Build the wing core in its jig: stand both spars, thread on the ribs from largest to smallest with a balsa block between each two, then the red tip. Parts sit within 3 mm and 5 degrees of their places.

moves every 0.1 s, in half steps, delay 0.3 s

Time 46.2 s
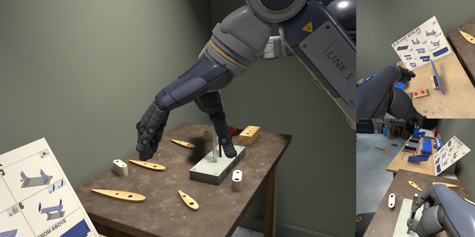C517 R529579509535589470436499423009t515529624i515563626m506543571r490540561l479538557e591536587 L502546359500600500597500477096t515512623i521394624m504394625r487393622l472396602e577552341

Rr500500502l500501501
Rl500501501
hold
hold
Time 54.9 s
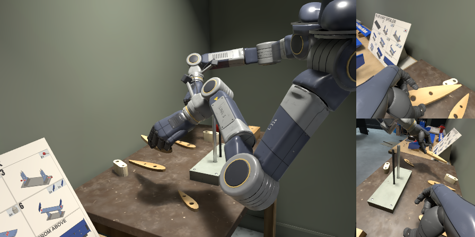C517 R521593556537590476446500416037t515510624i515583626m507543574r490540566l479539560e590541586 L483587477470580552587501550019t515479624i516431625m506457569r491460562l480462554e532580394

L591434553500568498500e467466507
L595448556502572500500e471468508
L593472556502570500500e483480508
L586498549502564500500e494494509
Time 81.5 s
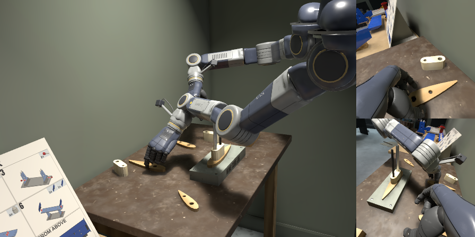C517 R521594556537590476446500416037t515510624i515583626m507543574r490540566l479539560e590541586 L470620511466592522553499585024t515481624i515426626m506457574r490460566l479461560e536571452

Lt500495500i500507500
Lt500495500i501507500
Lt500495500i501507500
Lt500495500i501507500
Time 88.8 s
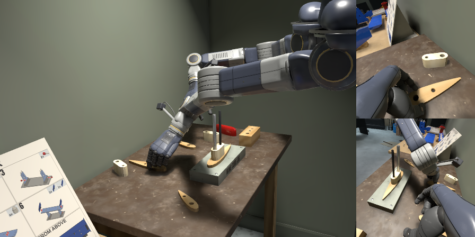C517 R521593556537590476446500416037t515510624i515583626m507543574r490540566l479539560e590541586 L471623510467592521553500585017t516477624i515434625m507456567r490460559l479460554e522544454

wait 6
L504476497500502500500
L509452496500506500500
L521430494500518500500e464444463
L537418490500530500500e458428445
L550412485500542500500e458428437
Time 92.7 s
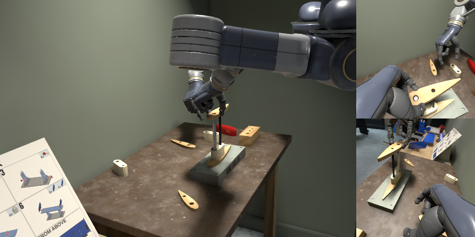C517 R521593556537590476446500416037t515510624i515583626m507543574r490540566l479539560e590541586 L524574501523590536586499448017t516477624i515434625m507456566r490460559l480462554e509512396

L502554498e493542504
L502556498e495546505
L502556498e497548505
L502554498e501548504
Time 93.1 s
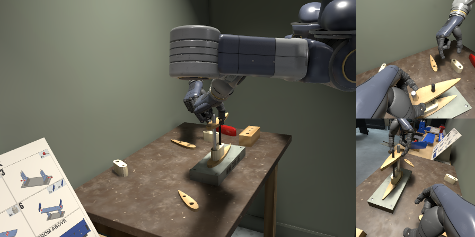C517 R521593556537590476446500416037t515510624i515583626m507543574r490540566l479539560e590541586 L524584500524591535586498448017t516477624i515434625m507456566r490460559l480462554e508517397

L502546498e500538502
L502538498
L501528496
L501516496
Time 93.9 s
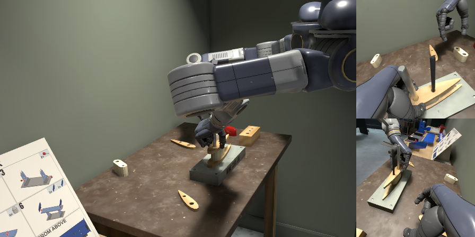C517 R521593556537590476446500416037t515510624i515583626m507543574r490540566l479539560e590541586 L524603500524591535585498448017t516477624i515434625m507456566r490460559l480462554e507533398

Lt501489498i502512497l500500501
Lt500496499i500504499l500500501
Lt500501500i500499500l501500500
Lt500502500i500498500l501500500
Lt500503500i500497500
L502498500t500504500i500496500
Lt500505500i500492500m500500504r500500502l500500502
Lt500503500i500493500m500500506r500502503
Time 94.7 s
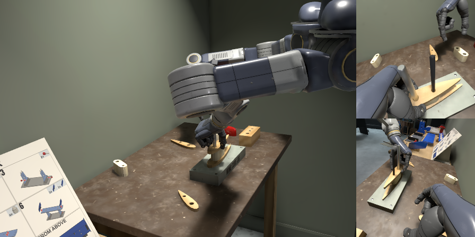C517 R521593556537590476446500416037t515510624i515583626m507543574r490540566l479539560e590541586 L524603500524591535586498448020t516480624i515432625m507456566r490460559l480462554e507534398

Lm500500506r500500505l500499504
R503502505 L498494492t499504500i500494500m500500504r500500504
R507512523502500502500 L492480481t499505500i500494500r500499503l500499503
R511526543503500504500 L483466467500496500500r500500502e504462462
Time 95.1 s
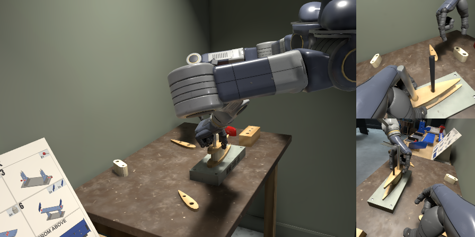C517 R521593556537590476446500416037t515510624i515583626m507543574r490540566l479539560e590541586 L524603500524591535586498448029t515484624i515423625m507457571r490461562l479462557e507534398

R515544560503500505500 L474456444502488500500t500502500m500500501e512452440
R515554560503500505500 L465462421502476500500e522470420
R510550537503500504500e495512495 L461488402504456499500e536514409
R505538513e492514493 L461512390506438499500e543550411
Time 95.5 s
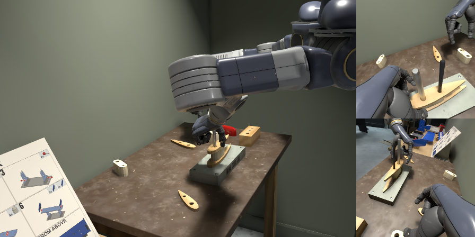C517 R522598563535591477446500416037t515510624i515583626m507543574r490540566l479539560e590542585 L521598495523590536587498451036t515489624i515418625m507457573r490460565l479461560e508529394

R502518502 L462530387506428501500e547572423
L463536391507426503500e549574441
L464538397505428503500e547570453
L469534408505436503500e542556467
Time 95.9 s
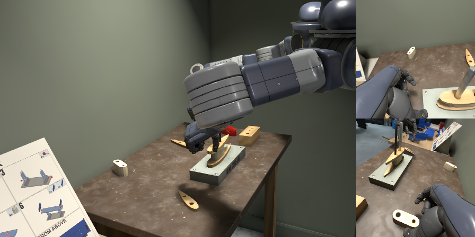C517 R524608571533592478446500416037t515510624i515583626m507543574r490540566l479539560e590546584 L512596474508589545599498486037t515489624i515418625m507457574r490460566l479461560e515531375

L477526429502450502500e531542481
L486518454500468502500e517526492
L495510478500486502500
hold
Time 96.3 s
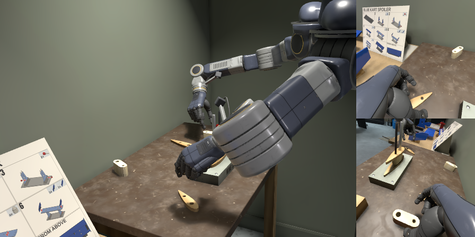C517 R524608571533592479446500416037t515510624i515583626m507543574r490540566l479539560e590546584 L503604453483587547594500535037t515489624i515418625m507457574r490460566l479461560e526545363

hold
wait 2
L500500500
L500502500
hold
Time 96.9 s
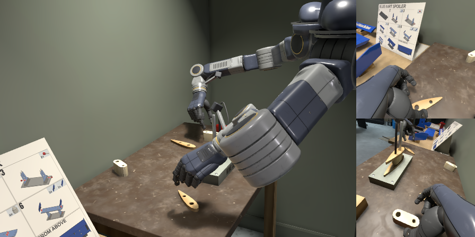C517 R524608571533592479446500416037t515510624i515583626m507543574r490540566l479539560e590546584 L502605449478586545590500544037t515489624i515418625m507457574r490460566l479461560e529548362

hold
R502512498t500503500i500498500
R500528498t500506500i500496500
R500536500i500496500
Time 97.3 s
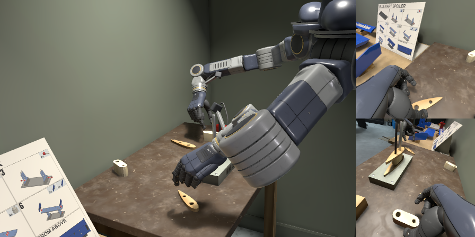C517 R524608571533592479446500416037t515510624i515583626m507543574r490540566l479539560e590546584 L501606449478586545590500544037t515489624i515418625m507457574r490460566l479461560e529548362

R502534500t500504500i500495500
R502528498t500504500i500495500
R502520498i500494500
R502510500t500504500i500494500
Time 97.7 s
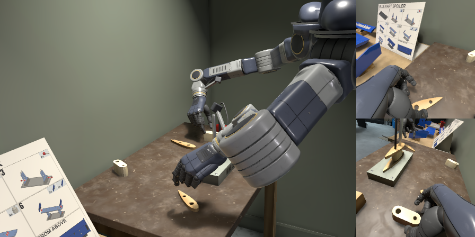C517 R523614571533592479446500416030t515516624i515579626m507543574r490540566l479539560e588549583 L501606449478586545590500544037t515489624i515418625m507457574r490460566l479461560e529548362

Rt500504500i500494500
Rt500504500i500494500
Rt500504500i500494500
R502498498t500504500i500494500
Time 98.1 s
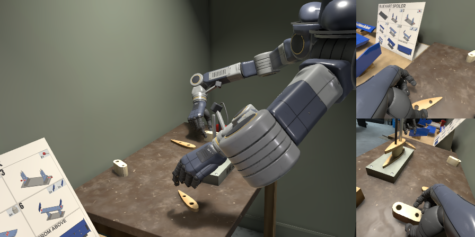C517 R524618571533592479446500416023t515520624i515572626m507543574r490540566l479539560e587552582 L501606449478586545590500544037t515489624i515418625m507457574r490460566l479461560e529548362

Rt500504500i500494500
Rt500505500i500493500
Rt500504499i500495498
Rt501510497i502489496m500500498r500500498l500500498
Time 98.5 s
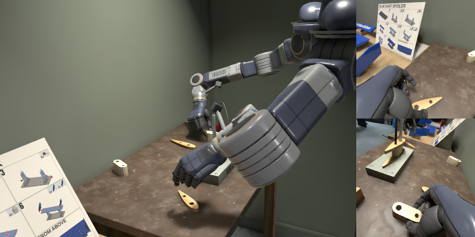C517 R524618571533592479446500416015t515524624i515565626m507543574r490540566l479539560e587552582 L501606449478586545590500544037t515489624i515418625m507457574r490460566l479461560e529548362

Rt501517495i503484493m500500497r500500497l501500497
Rt502518495i503484494m500500497r500500497
Ri503484494m500500497r500500497l501501497
Rm500500497l501499498
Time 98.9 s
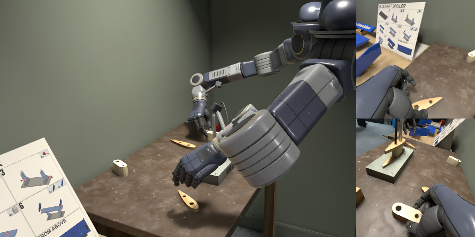C517 R524618571533592479446500416013t515525624i515562625m507543573r490540565l478539559e587552582 L501606449478586545590500544037t515489624i515418625m507457574r490460566l479461560e529548362

Ri502484495l501499498
hold
hold
Ri502483494
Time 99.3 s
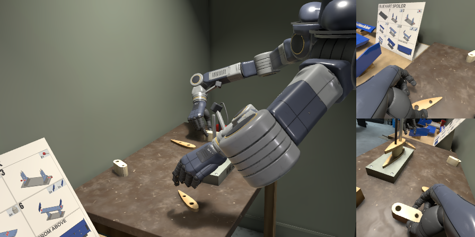C517 R524618571533592479446500416012t515525624i517562625m507544569r490540562l479539555e587552582 L501606449478586545590500544037t515489624i515418625m507457574r490460566l479461560e529548362

hold
hold
hold
hold
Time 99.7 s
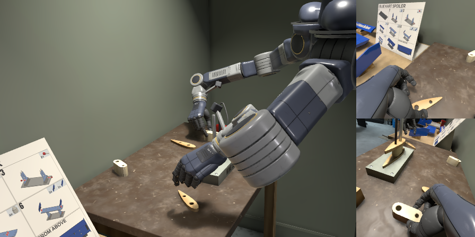C517 R524618571533592479446500416012t515526624i515562625m507544569r490540561l479538555e587552582 L501606449478586545590500544037t515489624i515418625m507457574r490460566l479461560e529548362

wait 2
Re501514494
Re501528487
Re499530486
R502498498e499528486
R501478496500502500500e505514495
R502454491500504500500e515496505
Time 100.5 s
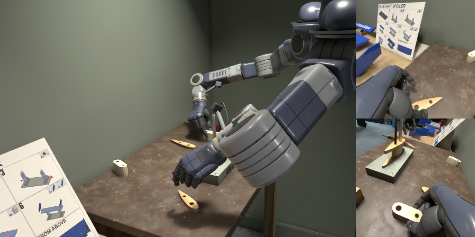C517 R523618571533592479446500416012t515526624i515562625m507543569r490540561l479538555e588555581 L501606449478586545590500544037t515489624i515418625m507457574r490460566l479461560e529548362

R505428474500518500500e543492511 L502498500
R508408449500536500500e571502510
R510400429500550500500e584514501
R511402416500558500500e582516493
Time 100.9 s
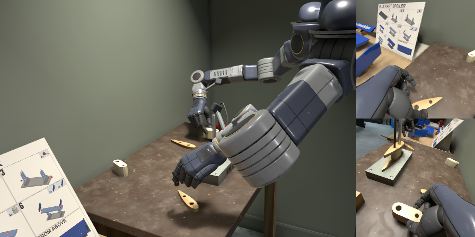C517 R523613570533592478444500417012t515526624i515562625m507543569r490540561l479538555e590558580 L501606449478586545590500544037t515489624i515418625m507457574r490460566l479461560e529548362

R512404410498560500500e574508493
R511406408498562500500e562496495
R511408408498564500500e543484499
R511408408498564500500e524470509
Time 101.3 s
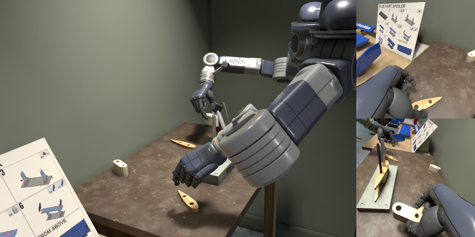C517 R525593556523592469419501441012t515526624i515562625m507543569r490540561l479538555e607560581 L502606449478586545590500544037t515489624i515418625m507457574r490460566l479461560e529548362

R512420410498560498500e500456520
R511436416498556498500e470454523
R509450418498552498500e440456525
R510470420498552500500
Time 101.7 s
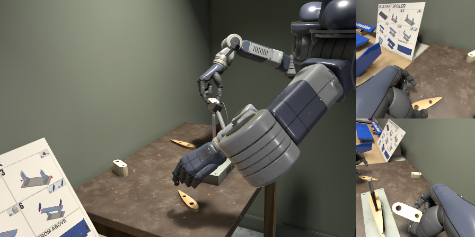C517 R526572536505593463401500485012t515526624i515562625m507543569r490540561l479538555e618556581 L501606449478586545590500544037t515489624i515418625m507457574r490460566l479461560e529548362

R510490422498554500500
R508502431498548500500
R505518454498532500500
R503526475498518500500
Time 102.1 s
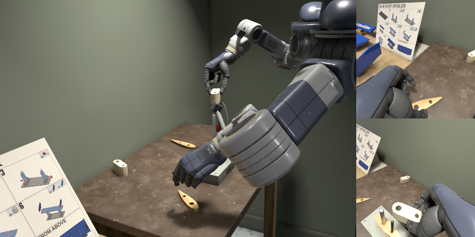C517 R528562518490593463403500525012t515526624i515562625m507543569r490540561l479538555e606545586 L501606449478586545590500544037t515489624i515418625m507457574r490460566l479461560e529549362

R504516491
hold
hold
hold
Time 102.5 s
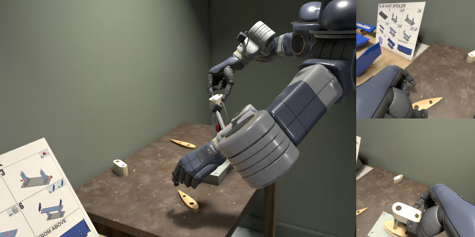C517 R528565508480592466413500549012t515526624i515562625m507543569r490540561l479538555e584538585 L501606449478586545590500544037t515489624i515418625m507457574r490460566l479461560e529549362

hold
R500508498498498500500
R500516498e515510505
R500514500498498500500
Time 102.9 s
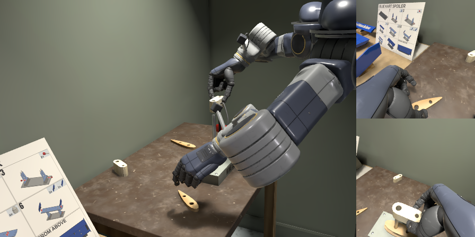C517 R529565508480592466413500550012t515526624i515562625m507543569r490540561l479538555e583538585 L501606449478586545590500544037t515489624i515418625m507457574r490460566l479461560e529548362

R502510500
R502508500
R502508500
R502504500
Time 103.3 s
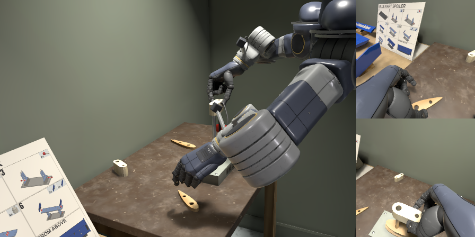C517 R528568507481592465413500548012t515526624i515562625m507543569r490540561l479538555e585540585 L501606449478586545590500544037t515489624i515418625m507457574r490460566l479461560e529548362

hold
hold
hold
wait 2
R502500502
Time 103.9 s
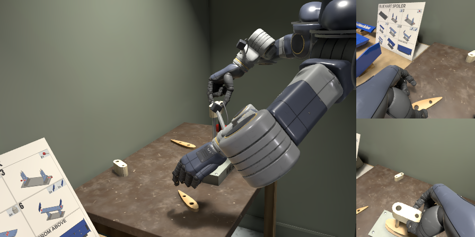C517 R528570507481592465412500548012t515526624i515562625m507543569r490540561l479538555e586541585 L501606449478586545590500544037t515489624i515418625m507457574r490460566l479461560e529548362

hold
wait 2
R502518500
R502538500
R504550499e522526497
